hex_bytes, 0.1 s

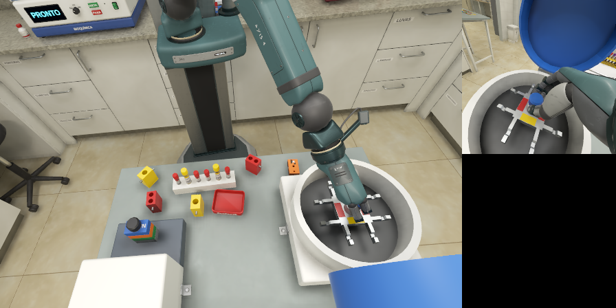R 243 503 226, 45 89 2, 4 0 -100, 24, tips 15 28 124, 24 67 126, 6 67 125. Base. Camera 669, -7 80 60, 100 8 0

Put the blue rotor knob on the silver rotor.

800800800800800800E737FA7AE81D80884080F7FE82280B800800800
